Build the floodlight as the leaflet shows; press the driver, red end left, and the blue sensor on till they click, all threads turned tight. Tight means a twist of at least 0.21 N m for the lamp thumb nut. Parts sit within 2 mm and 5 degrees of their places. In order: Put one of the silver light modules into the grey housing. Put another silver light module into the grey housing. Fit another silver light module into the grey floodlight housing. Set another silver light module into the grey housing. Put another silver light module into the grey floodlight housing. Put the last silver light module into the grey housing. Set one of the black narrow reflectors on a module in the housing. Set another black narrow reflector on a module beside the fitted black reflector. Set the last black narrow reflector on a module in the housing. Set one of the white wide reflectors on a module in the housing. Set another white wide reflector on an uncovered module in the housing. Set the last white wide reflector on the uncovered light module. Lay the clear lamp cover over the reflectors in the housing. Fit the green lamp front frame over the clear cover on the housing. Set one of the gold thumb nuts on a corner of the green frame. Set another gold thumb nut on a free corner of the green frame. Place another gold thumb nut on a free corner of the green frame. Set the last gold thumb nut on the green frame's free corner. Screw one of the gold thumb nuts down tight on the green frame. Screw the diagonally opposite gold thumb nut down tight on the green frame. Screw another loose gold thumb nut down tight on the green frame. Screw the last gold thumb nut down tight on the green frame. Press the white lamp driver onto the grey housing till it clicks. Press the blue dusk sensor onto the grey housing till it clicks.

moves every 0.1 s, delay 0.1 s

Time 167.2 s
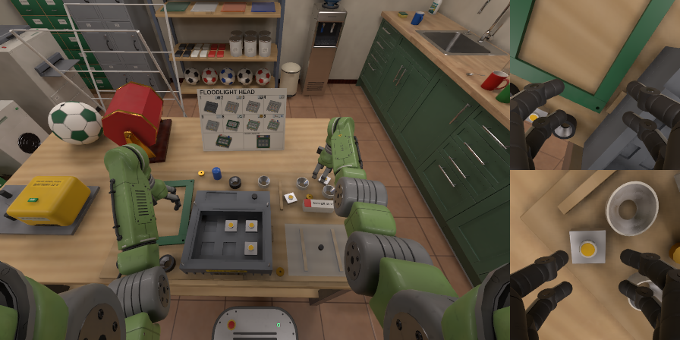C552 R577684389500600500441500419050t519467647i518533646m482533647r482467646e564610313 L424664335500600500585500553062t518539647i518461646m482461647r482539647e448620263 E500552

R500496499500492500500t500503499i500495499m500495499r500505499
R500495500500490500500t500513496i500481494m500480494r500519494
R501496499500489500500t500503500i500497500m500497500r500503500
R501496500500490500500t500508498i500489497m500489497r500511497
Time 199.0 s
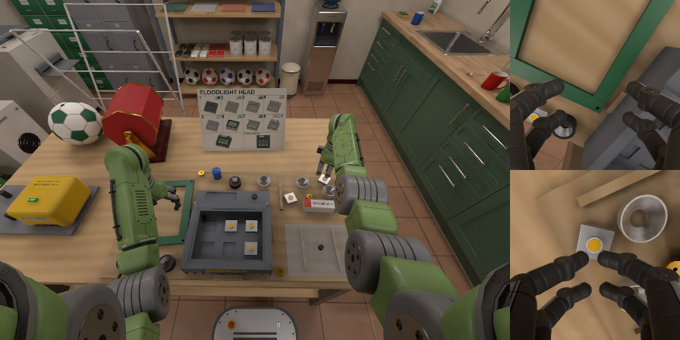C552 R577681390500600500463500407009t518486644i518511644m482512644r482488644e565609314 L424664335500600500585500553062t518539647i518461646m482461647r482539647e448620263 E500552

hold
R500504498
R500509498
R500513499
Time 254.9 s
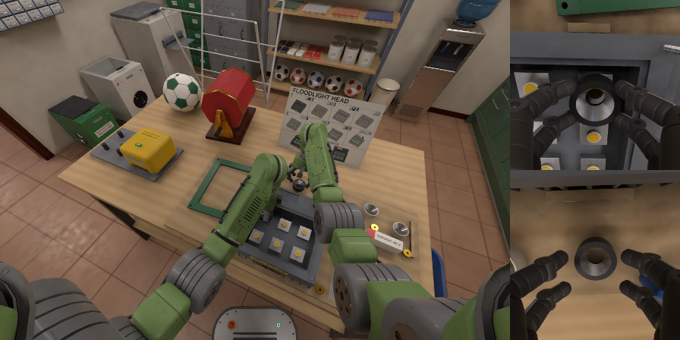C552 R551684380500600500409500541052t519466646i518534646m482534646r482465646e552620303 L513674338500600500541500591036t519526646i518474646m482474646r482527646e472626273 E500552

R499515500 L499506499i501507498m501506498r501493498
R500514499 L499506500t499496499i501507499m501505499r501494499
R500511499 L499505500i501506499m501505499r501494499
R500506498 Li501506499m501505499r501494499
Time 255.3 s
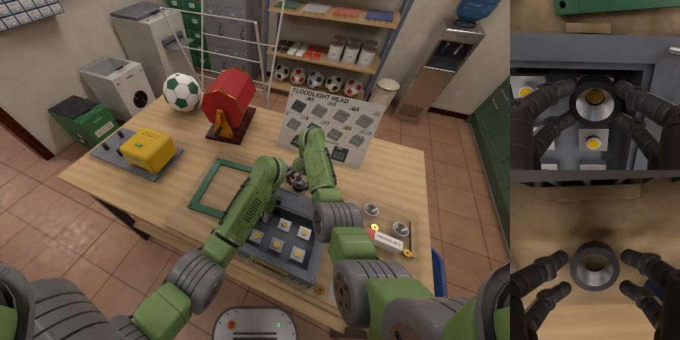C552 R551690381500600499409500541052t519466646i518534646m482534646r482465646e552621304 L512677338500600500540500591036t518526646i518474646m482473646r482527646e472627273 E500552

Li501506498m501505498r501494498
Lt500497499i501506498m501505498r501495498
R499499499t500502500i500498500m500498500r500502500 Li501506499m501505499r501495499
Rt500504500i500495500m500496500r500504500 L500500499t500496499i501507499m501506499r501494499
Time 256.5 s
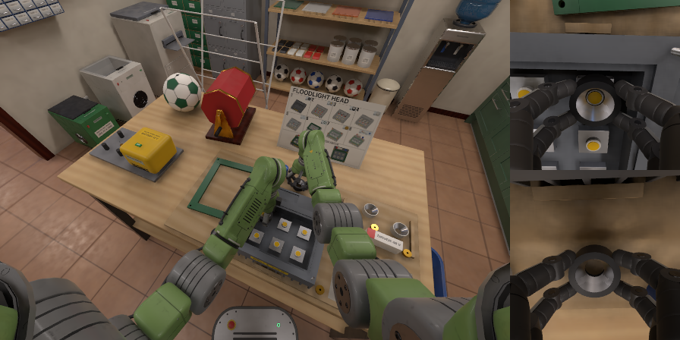C552 R551691381500600500409500541035t519474646i518525646m482527646r482473646e552622304 L512678338500600500540500591036t519526646i518474646m482474646r482527646e472627273 E500552

Rt499507498i500488497m500486496r500516496 Lt499496499i501507499m501505499r501493498
Rt499505499i500491498m500489497r500512497 Li501506499m501505499r501493498
Rt499504499i500493498m500490497r500511497 Li501506499m501505499r501494499
Rt499504499i500494498m500491498r500510497 Lt500496499i501507499m501505499r501494499
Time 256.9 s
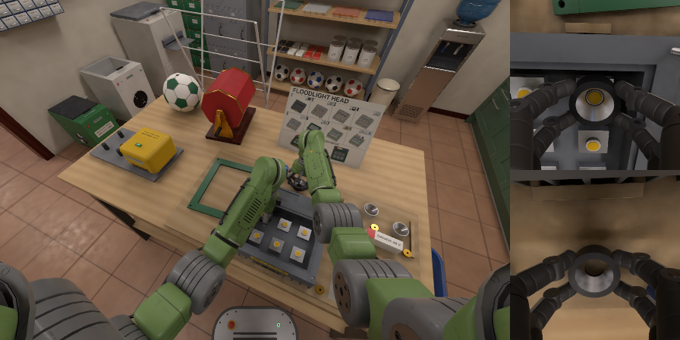C552 R551691381500600500409500541033t519475646i518524646m482526646r482473646e552622303 L512678338500600500540500591037t518526646i518474646m482473646r482526646e472627273 E500552

R500497499t499503499m500492498r500509498 Li501507499m501505499r501494499
R500488499i500495499 Li501507498m501505499r501494498
R500478499
R499473499 Lt500497499i501506498m501505499r501495499
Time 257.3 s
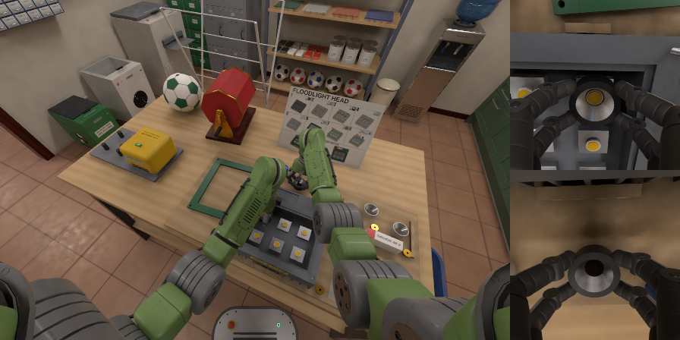C552 R552688381500600500409500541034t519475646i518524646m482527646r482472646e552621303 L512678338500600500540500591036t518526646i518474647m482473646r482526646e472627273 E500552

R499474498r500510497
R499483498 Lt500496499i501507499m501505499r501494499
R499493499 Li501507498m501506498r501493498
Lt500495498i501508498m501507498r501492498
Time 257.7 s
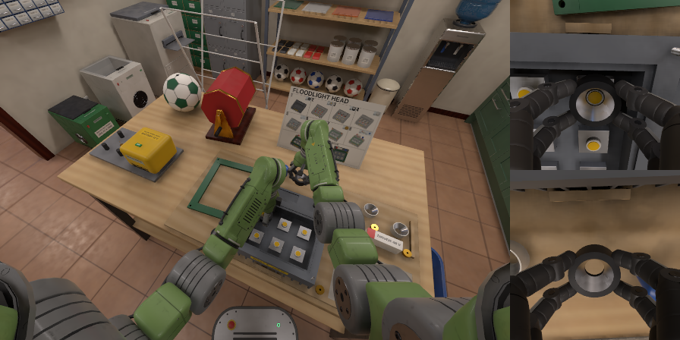C552 R551680381500600500409500541033t519475645i518524646m482527646r482473646e552620303 L512678338500600500540500591037t519527646i518474646m482473646r482527646e472627273 E500552

Li501508498m501506499r501492498
Rm500491498 Li501508498m501506499r501492498
Rr500509498 Lt499494499i501509498m501508498r501491498
R500499498i500494499 L499499498i501510498m501509498r501490498
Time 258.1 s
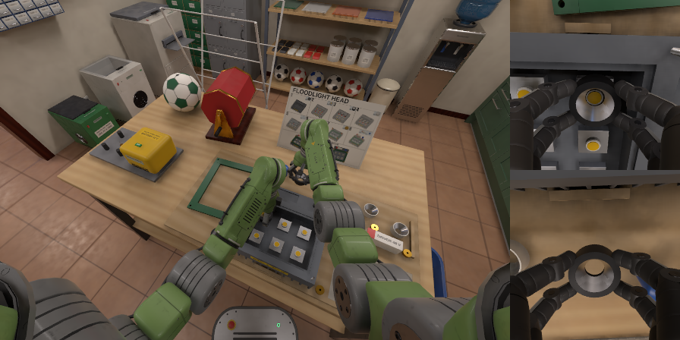C552 R551680381500600500409500541034t518475645i518524646m482527646r482473646e552619303 L512678338500600500540500591036t519526646i518474646m482473646r482526646e472627273 E500552

Rt500504499i500493498r500510498 L499499497i501511497m501509497r501490497
R500498498 L500499498i501510498m501509498r501490498
Li501509498m501508498r501491498
Li501509498m501507499r501492498
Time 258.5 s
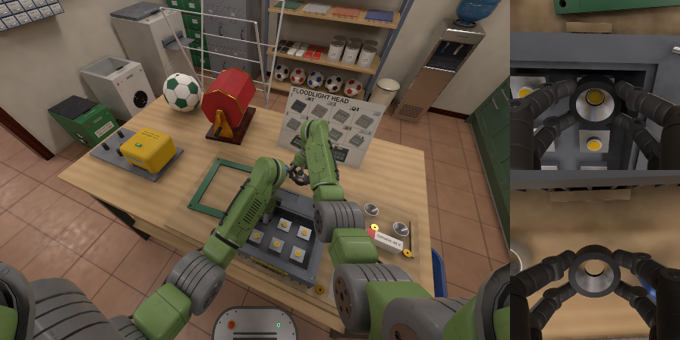C552 R552680381500600500409500541035t519474646i518525646m482527646r482473646e552619303 L513678337500600500540500591036t518526646i518474646m482474646r482526646e472627273 E500552

L499499499t500495499i501508498m501507499r501492498
Lt500497499i501504499m501504499r501496499
Lt499500500i500501500m500501500r500499500
Lt500501500i500499500m500499500r500501500
Lt500502500i500499500m500498500r500502500
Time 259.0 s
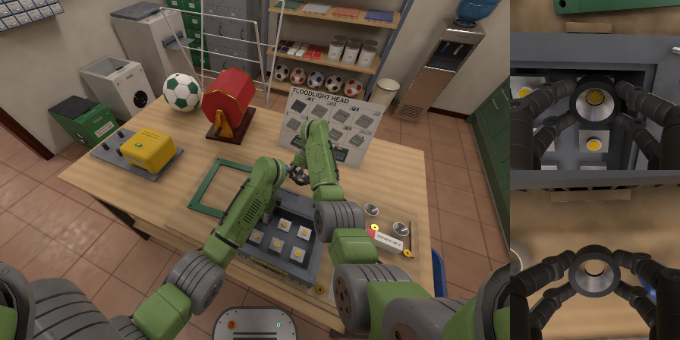C552 R552680381500600500409500541035t519474646i518525646m482527646r482473646e552619303 L512678337500600500540500591038t518527646i518473647m482473646r482527646e472627273 E500552

Lt500502500i500498500m500498500r500502500
Lt500503500i500497500m500497500r500502500
Lt500502500m500499500r500502500
Li500497500m500499500
Lt500501500m500499500
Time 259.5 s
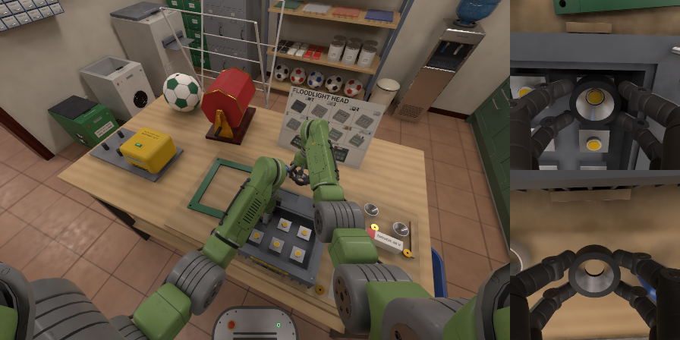C552 R552680381500600500409500541035t519474646i518525646m482527646r482473646e552619303 L512678338500600500540500591044t518530646i518470647m482470646r482530646e472627273 E500552

Lr500501500
Lt500504500i500496500m500495500r500505500
L499498499
R498496497 L499497499
R497491492 L500496499r500503501
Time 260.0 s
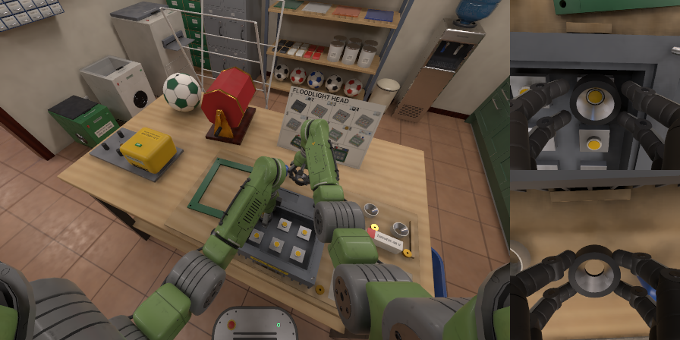C552 R552679381500600500409500541035t519474646i518525646m482527646r482473646e552619303 L512677338500600500540500591052t518534646i518466647m482466646r482533646e472627273 E500552

R494483485 L499493498
R490474477t499505499i500491498m500489497r500512497 L498488498r500502501
R486470469t499507498i500489497m500488496r500513496 L492484496r500499500
R483472462t499508498i500488497m500486496r500515496 L482480493
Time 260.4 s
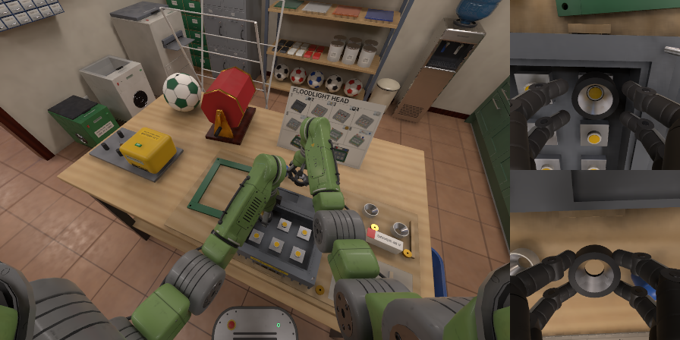C552 R549671374500600501409500541035t519474646i518525646m482527646r482473646e551621298 L512674337500600500540500591053t518535646i518465647m482465646r482536647e472626272 E500552

R481479456499499500500i500487496m500485496r500516496 L470481489
R479487453 L458486486
R478494451r500515496 L451493484
R478498450 L449497484
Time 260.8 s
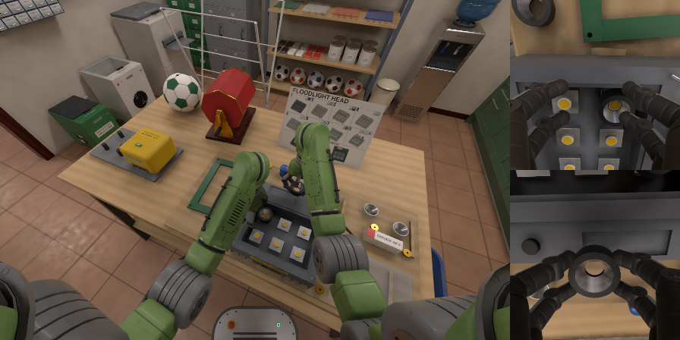C552 R541664356500600501408499540034t519474646i518524646m482526646r482473646e549623284 L499667333501600501540499591053t518535646i518465647m482465646r482535647e466624267 E500552

R479501450 L451504484
R480505453i500488497m500487497 L454514485
R483512460 L459524486
R487520470 L465531488
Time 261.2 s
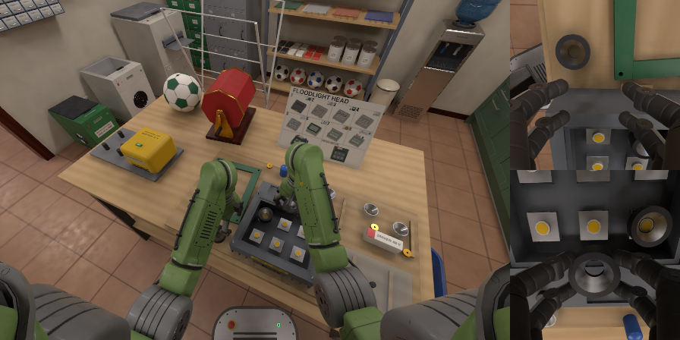C552 R533665337500600501408500540034t519474646i518524646m482526646r482473646e549627267 L479670327501600500540499591053t518535646i518465647m482465646r482535647e458625256 E500552

R492523482 L474530491
R497519492t500504499i500494498m500492498r500509498 L483523494
R499512497 L491513496
L496505498
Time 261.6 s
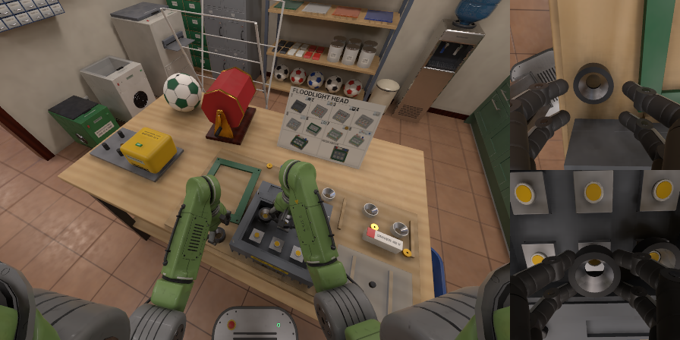C552 R530673331500600500408500540035t519474646i518525646m482527646r482473646e549632259 L469681324500600500541500591053t518535646i518465647m482465646r482535647e455630250 E500552

R500501498t499504499i500493498m500491498
L500499498
hold
hold
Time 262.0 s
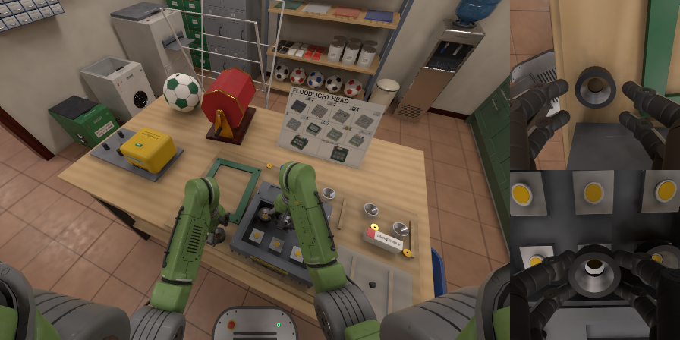C552 R530674330500600500408500540035t519474646i518525646m482527646r482473646e549633259 L468682324500600500540500591053t518535646i518465647m482465646r482535647e455631249 E500552

hold
R501500500 L501500500
R501500500
hold
Ri500492498r500510497
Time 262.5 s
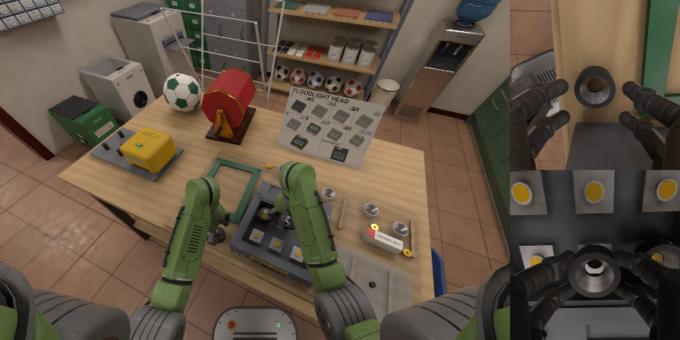C552 R530674330500600500408500540035t519474646i518525646m482527646r482473646e549633259 L469682324500600500540500591053t518535646i518465647m482465646r482535647e455631249 E500552

hold
L500500499
R499501499 L500504499
R498503498 L500509499
R499506498t499505499m500490497r500511497 L500513499
R500507499 L500515499
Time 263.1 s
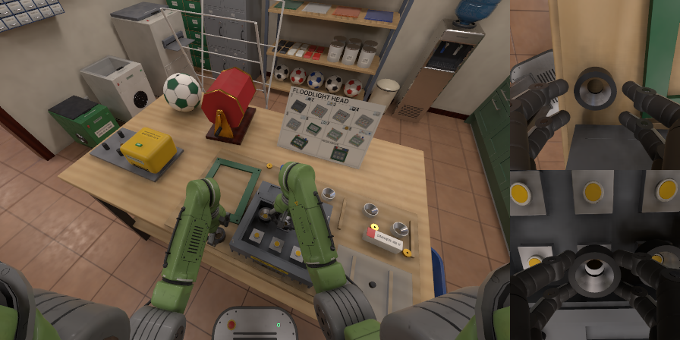C552 R530674330500600500408500540035t519474646i518525646m482527646r482473646e549634259 L469683324500600500540500591053t518535646i518465647m482465646r482535647e455632249 E500552

R500507499 L500514499
R500506499m500490498 L500512499
L500507499
hold
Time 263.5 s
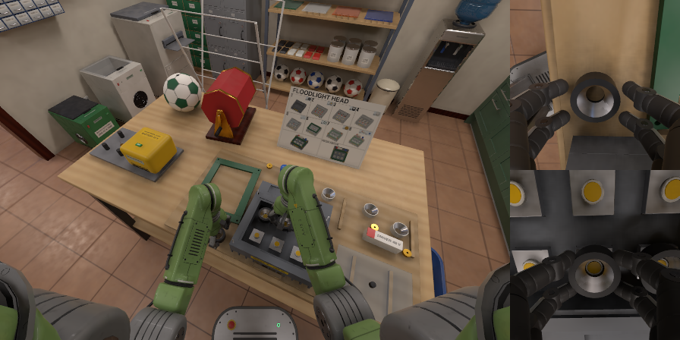C552 R530677330500600500408500540035t519474646i518525646m482527646r482473646e549635258 L469689324500600500540500591053t518535646i518465647m482465646r482535647e455634248 E500552

hold
Lt500498500i500503500m500502500r500497500
Rt500504499m500491498r500510498 Lt500495500i500505500m500505500r500495500
Li500505500r500495500
Lt500495500i500505500m500505500r500495500
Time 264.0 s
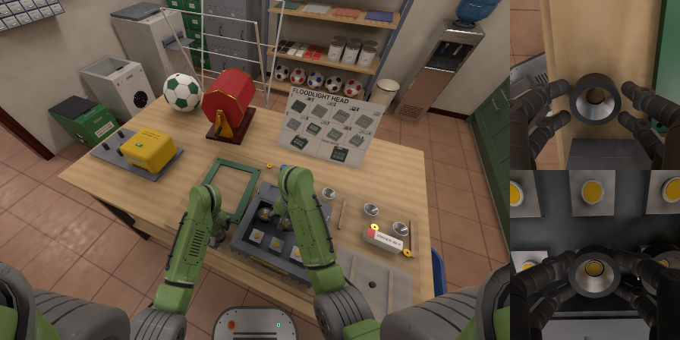C552 R530678330500600500408500540035t519474646i518525646m482527646r482473646e549635258 L469691324500600500540500591049t518533646i518467647m482467646r482533647e455634248 E500552

Lt500496500i500505500m500505500r500495500
Lt501500500i500501500m500501500r500498500
Lt500494498i500510497m500509498r500490497
Rt499504499i500493499 Lt500486496i500520493m500519494r500480493
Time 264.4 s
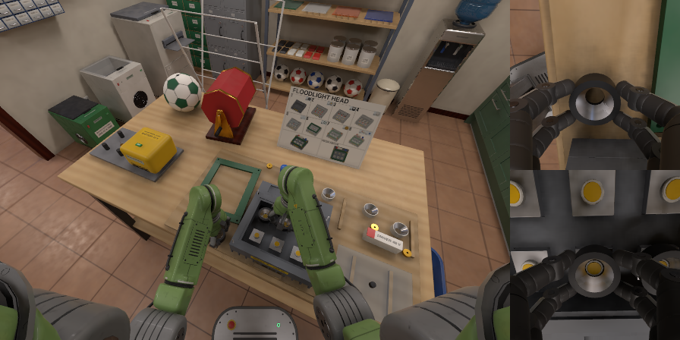C552 R530678330500600500408500540035t519474646i518525646m482527646r482473646e549635258 L469691324500600500540500591040t518528646i518472647m482472646r482528647e455634248 E500552

Lt500482495i500526491m500525492r500474491
Lt500485495i500523492m500522493r500477492
Lt500487496i500521493m500520494r500480493
Rr500509498 Lt500489497i500518495m500517495r500482495
Ri500494498 Lt500490498i500516496m500515496r500484496
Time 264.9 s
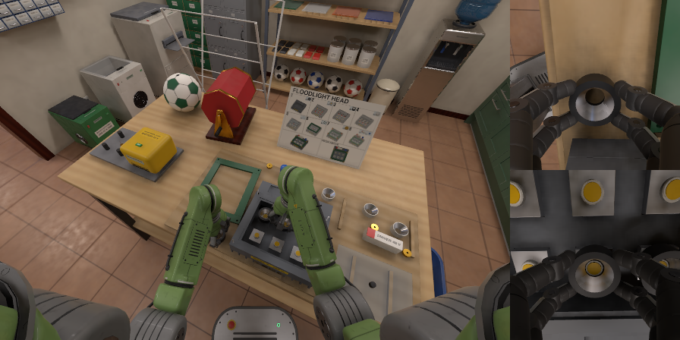C552 R530678330500600500408500540035t519474646i518525646m482527646r482473646e549635258 L469691324500600500540500591035t519526646i518474646m482475646r482525646e455634248 E500552

Rm500492498 Lt499491498i500515496m500514497r500485496
L500498499i500514496m500512497r500486496
L500489499t500492498i500512497m500511498r500488497
L500479499t500493498i500511497m500510497r500489497
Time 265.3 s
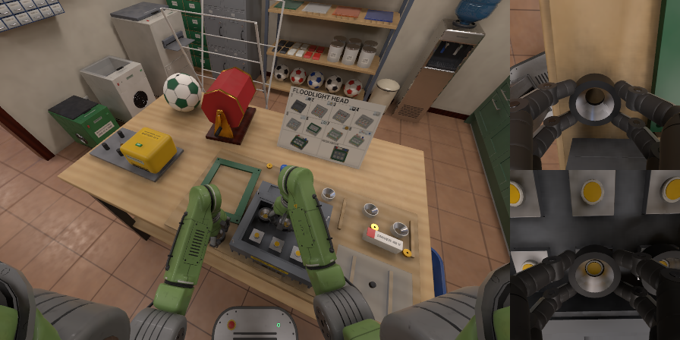C552 R530678330500600500408500540035t519474646i518525646m482527646r482473646e549635258 L469690324500600500540500591036t518526646i518474646m482474646r482525646e455634248 E500552

L500473499t500494499i500510498m500509498r500490498
L500474499t500495499i500509498m500508498r500491498
L500483500m500507498
L500494499i500508498r500492498
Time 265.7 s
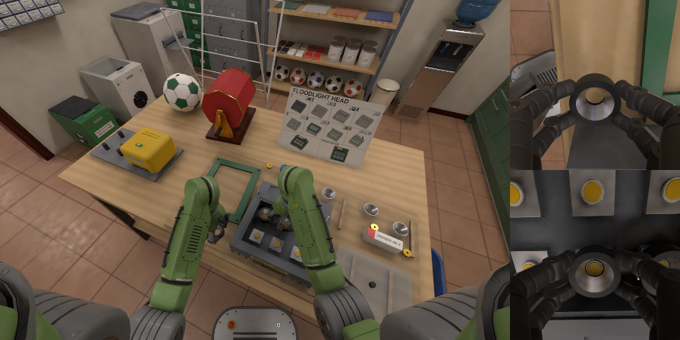C552 R530678330500600500408500540035t519474646i518525646m482527646r482473646e549635258 L469680324500600500540500591037t519527646i518474646m482474646r482526646e455631249 E500552

Lt499495498m500506498
Li500507498r500493498
Rt500503499i500495499m500493498r500507498 Lm500506499
Rt500501500i500498500m500498500r500502500 Lt500493498i500511497m500509498r500489497
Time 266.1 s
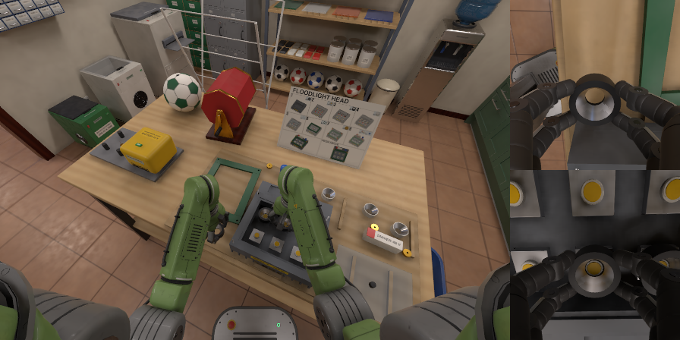C552 R530678330500600500408500540035t519474646i518525646m482527646r482473646e549635258 L469680324500600500540500591037t518527646i518474646m482474646r482526646e455630249 E500552

Rt500499500i500501500m500501500r500499500 Lt500491498i500514496m500513497r500487496
Rt500499500i500501500m500501500r500499500 Li500515496r500486496
Rt500498500i500502500m500502500r500499500
Rt500498500i500502500m500502500r500498500 Li500514497
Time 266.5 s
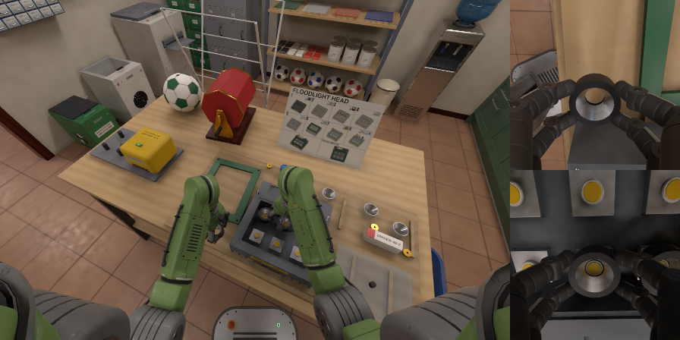C552 R530678330500600500408500540038t519473646i518527646m482529646r482471646e549635258 L469680324500600500540500591036t519526646i518474646m482474646r482525646e455630249 E500552

Rt499494500i500507500m500506500r500494500 Lt500492498i500512497m500511497r500488497
Rt499494500i500507500r500494500
Rr500496500 Lt500493498i500511497m500510497r500489497
Lr500490497
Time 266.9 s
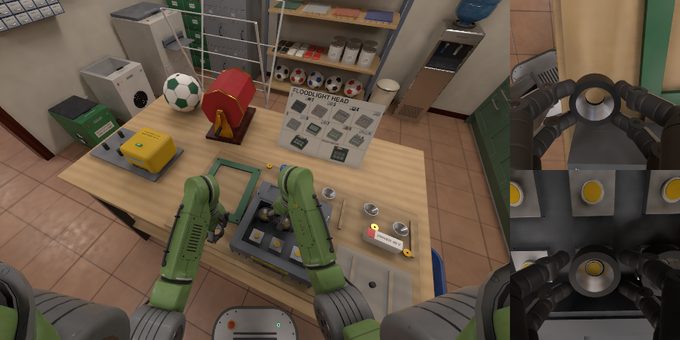C552 R530678330500600500408500540051t518467646i518533646m482534646r482466646e549635258 L469680324500600500540500591036t519526646i518474646m482474646r482526646e455630249 E500552

Lt500494498i500510497m500509497
Rt500499500i500501500 Lm500509498
L501498499
R500499499 L504493499t499492498i500513497m500511497r500487497
R500497499 L509486499t499491498m500512497
R502491499 L517476499
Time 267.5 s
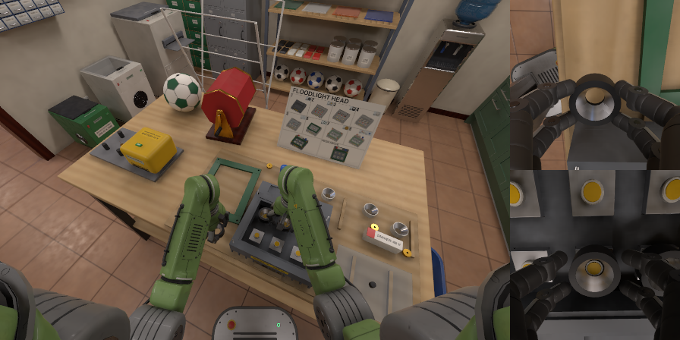C552 R530678330500600500408500540054t518465646i518535646m482535646r482465646e549635258 L469678324500600500541500591036t519526646i518474646m482474646r482526646e455630249 E500552

R505486499i500499500m500499500r500501500 L524468499i500514496r500487496
R515480499i500500501m500500501 L533468498
R526476498 L540474498t500493498i500512497m500511497r500489497
R539476498 L547485498i500511497m500510497
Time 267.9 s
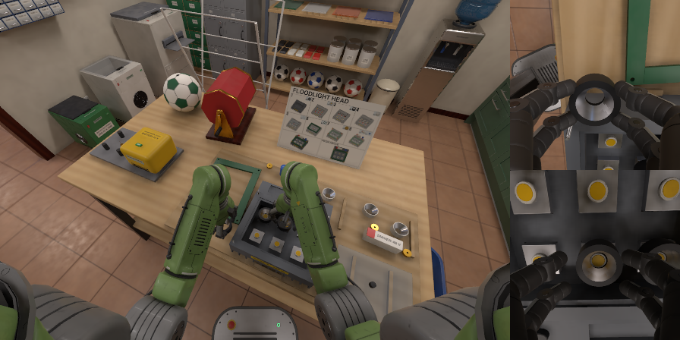C552 R533672330500600500408500540054t518465646i518535646m482534646r482465646e550633259 L479667324500600500540500591036t518526646i518474646m482474646r482525646e457625252 E500552

R549480499t500500501 L551494498r500490497
R553485500 L553501498
R554490499 L554503498m500509498
R555494498 L554504498500501499500
